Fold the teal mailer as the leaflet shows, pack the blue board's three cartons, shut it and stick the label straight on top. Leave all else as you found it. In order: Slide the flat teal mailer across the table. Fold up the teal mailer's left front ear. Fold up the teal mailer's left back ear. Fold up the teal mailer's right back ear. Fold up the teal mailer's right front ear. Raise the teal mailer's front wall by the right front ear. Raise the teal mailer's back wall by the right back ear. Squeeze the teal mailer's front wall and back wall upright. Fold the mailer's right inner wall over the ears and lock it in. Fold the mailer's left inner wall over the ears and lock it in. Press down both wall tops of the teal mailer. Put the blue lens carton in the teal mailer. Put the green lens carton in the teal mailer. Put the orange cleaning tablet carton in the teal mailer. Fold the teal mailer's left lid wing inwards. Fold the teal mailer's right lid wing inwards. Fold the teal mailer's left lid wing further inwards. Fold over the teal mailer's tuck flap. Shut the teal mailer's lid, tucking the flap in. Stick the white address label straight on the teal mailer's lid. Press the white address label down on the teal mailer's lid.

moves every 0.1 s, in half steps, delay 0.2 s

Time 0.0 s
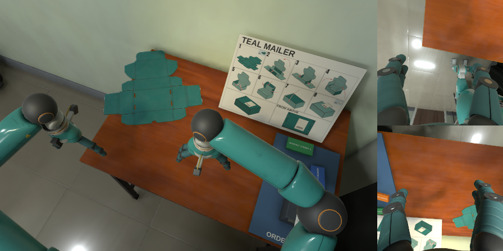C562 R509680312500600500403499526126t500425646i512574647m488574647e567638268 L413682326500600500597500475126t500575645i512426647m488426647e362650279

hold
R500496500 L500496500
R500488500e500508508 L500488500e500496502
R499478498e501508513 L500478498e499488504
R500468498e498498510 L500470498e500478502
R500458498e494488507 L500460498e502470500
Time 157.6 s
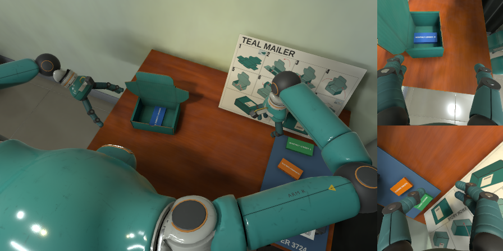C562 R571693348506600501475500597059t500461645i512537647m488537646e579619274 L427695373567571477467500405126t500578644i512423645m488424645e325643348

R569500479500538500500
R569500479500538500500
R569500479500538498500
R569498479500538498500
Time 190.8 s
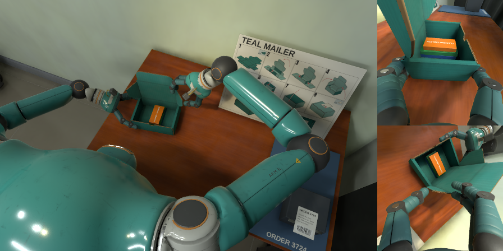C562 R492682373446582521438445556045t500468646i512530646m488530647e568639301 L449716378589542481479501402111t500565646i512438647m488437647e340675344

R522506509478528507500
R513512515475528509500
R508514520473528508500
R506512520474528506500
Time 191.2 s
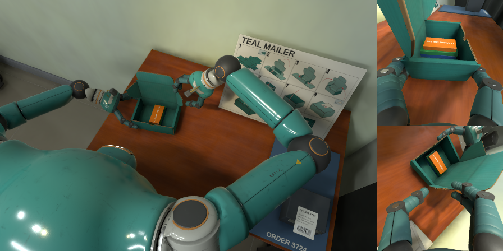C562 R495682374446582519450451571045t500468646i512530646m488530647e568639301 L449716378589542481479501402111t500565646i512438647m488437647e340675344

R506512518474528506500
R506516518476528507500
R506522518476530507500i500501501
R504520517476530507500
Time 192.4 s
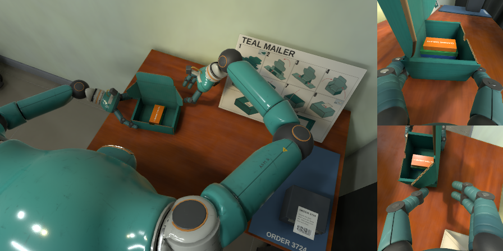C562 R498692385444582512514495599045t500468646i512531647m488530647e561641309 L449716379589542482479501402111t500565646i512438647m488437647e340675344

hold
hold
R484502488498504501500t500505500i500495500m500494500
R465504475498508501500
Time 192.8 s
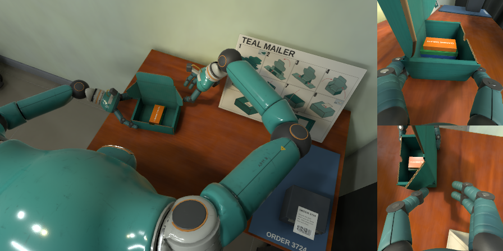C562 R498692385444582512519498598045t500468646i512531647m488530647e561641310 L449716379589542482479501402111t500565646i512438647m488437647e340675344

R454504475t500505500i500495500m500494500
R454502485t500505500i500495500m500494500
R455502498t500505500i500495500m500494500
R461500508t500505500i500495500m500494500
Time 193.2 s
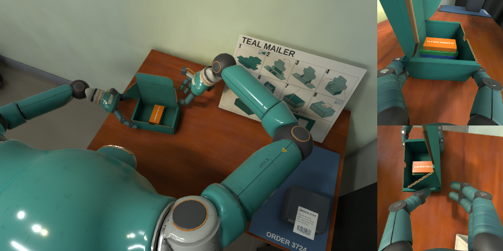C562 R491693381444582513522499597034t500474645i512526647m488524647e561642309 L449716379589542481479501402111t500565646i512438647m488437647e340675344

R470500514t500504500i500495500m500494500
R479500518t500504500i500495500m500494500
R486500515t500499500i500495500m500494500
R493500513i500495500m500494500
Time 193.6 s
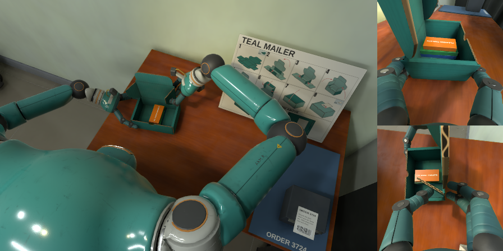C562 R484693382444582513522500598022t500480645i512520647m488518647e558642313 L449716379589542482479501402111t500565646i512438647m488437647e340675344

R498500508i500495500m500494500
Ri500495500m500494500
Ri500495500m500494499
Ri500495500m500499499
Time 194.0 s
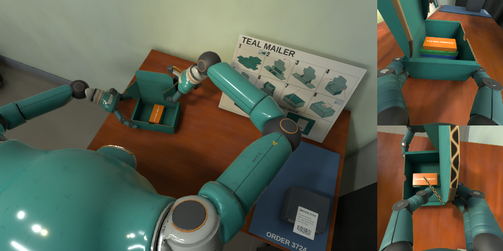C562 R482693384444582513522500598018t500478645i512515647m488512647e557642314 L449716379589542482480501402111t500565646i512438647m488437647e340675344

Ri500495500
Rt500501500i500494500
Rt500506498i500496498m500494498
Rt500517493i500489494m500486494
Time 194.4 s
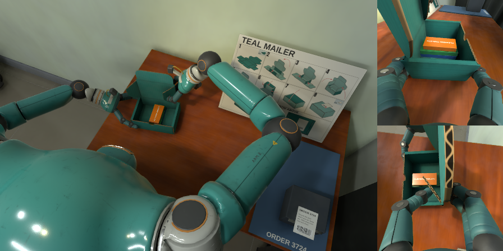C562 R483693384444582513522499598016t500477646i512510647m488511647e557642314 L449716379589542482480501402111t500565646i512438647m488437647e340675344

R500502500498500500500t500527488i500482490m500479490
Rt500525488i500481490m500479490
Rt500514494i500487494m500485493
R500498500t500511495i500489495m500487494
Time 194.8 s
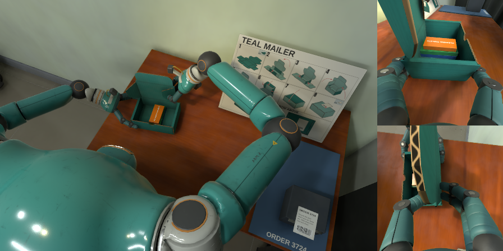C562 R482693384444582513522500598001t500487642i512504644m488505645e556643314 L449716379589542481479501402111t500565646i512438647m488437647e340675344

hold
Rt500512495i500490495
Rt500506498i500495498m500493497
R502500500t500501500i500499500m500499500
R504500499t500499500i500501500m500501500
R507500497t500498500i500503500m500503500
R510500494t500497499i500504499m500504499
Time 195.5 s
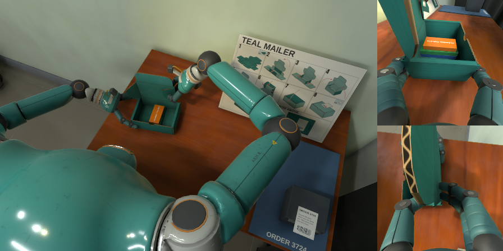C562 R483693384444582513522500598003t500485643i512505645m488505646e556642314 L449716379589542481479501402111t500565646i512438647m488437647e340675344

R512500493t500491500i500513500m500513500
R514500491t500480501i500522501m500525500
R519500488t500478501i500524501m500523500
R527500488t500481501i500514501m500513501
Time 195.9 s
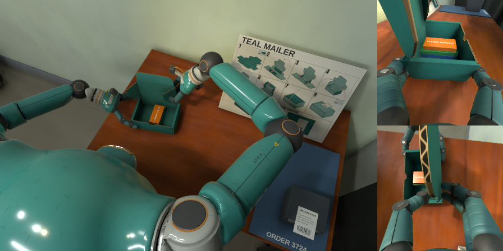C562 R485693383444582513522500597018t500478644i512513645m488514646e558642312 L449716379589542481479501402111t500565646i512438647m488437647e340675344

R533498489t500495500e519490480
R538490496t500504501
R542480506t500508500i500499500m500499500
R534470504t500508501
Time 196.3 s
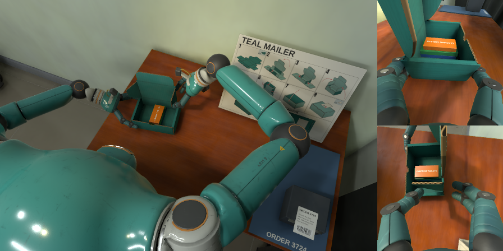C562 R491692380444582513522500597055t500459645i512531646m488531647e562641308 L449716379589542481479501402111t500565646i512438647m488437647e340675344

R516458493t500505500
R497446479500500498500
R484438463499500496500
R464450451496500489500
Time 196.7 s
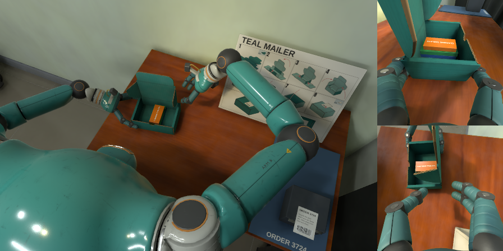C562 R497685380444582513522500597046t500468645i512530646m488531647e565636306 L449716379589542481479501402111t500565646i512438647m488437647e340675344

R444474442494500482500e498458510
R426494448493500476500
R412498465494500474500
R404500488493500476500
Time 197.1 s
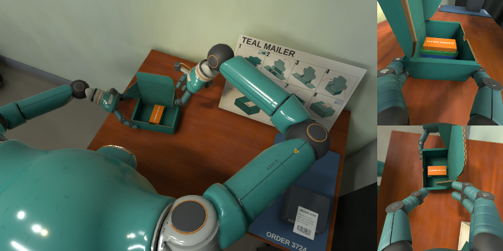C562 R488676369453588511523500597045t500468645i512530646m488531647e564628308 L449716379589542481479501402111t500565646i512438647m488437647e340675344

R405500511493500476500
R404502525493500476500
R403502529495500478500
R403502527495500478500e380474567
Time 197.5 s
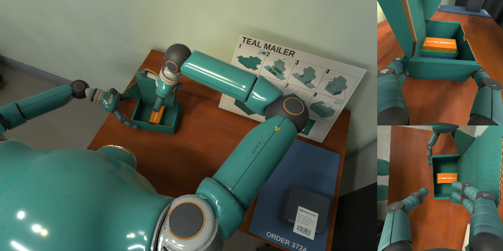C562 R468677367470595507522500597045t500468645i512530646m488531647e546623326 L449716379589542481479501402111t500565646i512438647m488437647e340675344

R403500527495500478500e372472557
R415500538497500479500e373478545
R436504557496500483500e382490530
R464502574497500487500
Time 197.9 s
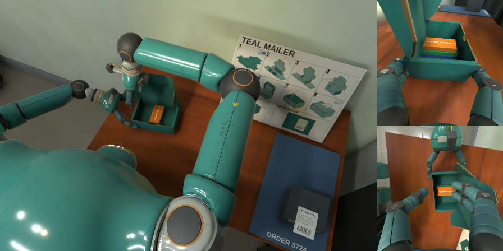C562 R448677372487599503522500597045t500468645i512530646m488531647e519618337 L449716379589542481479501402111t500565646i512438647m488437647e340675344

R494504587500500492500
R510512589501500496500
R514524581500500498500
R511536558
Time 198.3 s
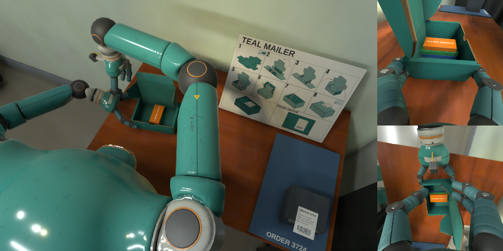C562 R442678388496600500522501597045t500468645i512530646m488531647e500619340 L449716379589542481479501402111t500565646i512438647m488437647e340675344

R508544527
R506538510
R503520503
hold
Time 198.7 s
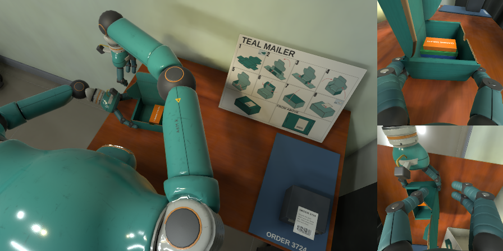C562 R443686398496600500522501598045t500468645i512530646m488531647e493624340 L449716379589542481479501402111t500565646i512438647m488437647e340675344

hold
R510500482t500504500i500496500m500496500
R521502462t500505500m500495500
R532502458i500495500m500495500e574490499
